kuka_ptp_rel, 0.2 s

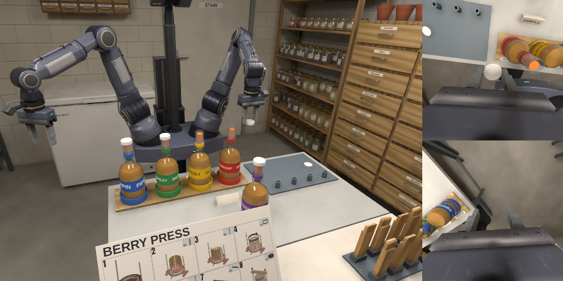R joints -18 9 -75 91 -2 70 -26, 280 -541 1032, 0 0 -100, -49 -87 0, 60. L joints -49 -8 -43 118 -27 72 18, 317 271 1028, 0 1 -100, 4 -100 -1, 41. Torso joints 492. Base. Camera 1269 -270 1447, -84 32 -43, 34 94 2

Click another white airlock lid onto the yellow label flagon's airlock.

R: PTP_REL {A1 -0.05, A2 -0.03, A3 -0.02, A4 0.01, A5 -0.04, A6 0.00, A7 0.04}
L: PTP_REL {A1 -3.30, A2 2.18, A3 5.55, A4 -2.59, A5 2.97, A6 3.58, A7 3.03}
L: GRIP(35.1)
